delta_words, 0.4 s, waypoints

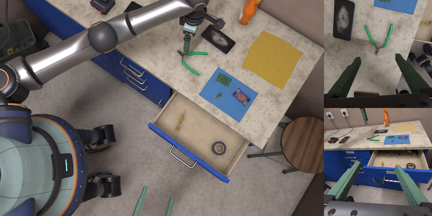R -12 749 -128, 29 38 88, 88 26 -40, 80. L 102 773 406, 4 100 -1, -34 1 -94, 80. Camera 1061, 0 98 19, 100 0 0

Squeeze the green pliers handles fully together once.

R down 18 L down 18 tipaway 0
